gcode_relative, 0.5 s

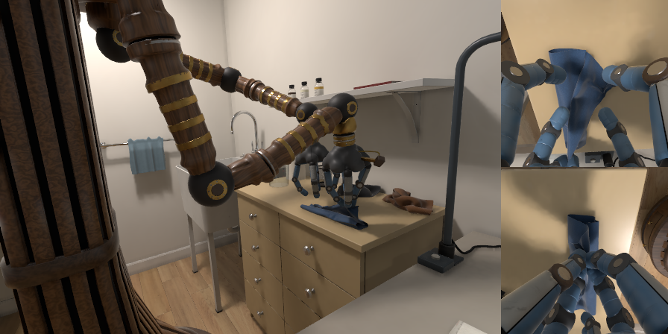R 620 -276 230, 14 3 -99, -69 72 -7, 5, tips 0 -9 183, 8 3 179, 1 16 180, -10 2 184. L 654 -108 221, 5 -9 -99, 72 69 -3, 67, tips 0 43 179, 43 -2 179, 1 -43 179, -43 -1 179. Base. Camera 0 -781 494, 48 86 -18, 86 -50 -7

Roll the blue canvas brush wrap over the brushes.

T1 G91 G1 X0.0 Y0.0 Z0.0 A0.0 B0.0 C0.0 S0.0
T2 G91 G1 X18.9 Y-8.2 Z-4.6 A0.7 B0.7 C0.0 S64.3
T2 M100 (index) -0.7 0.9 0.1
T2 M100 (ring) 1.4 1.5 0.0
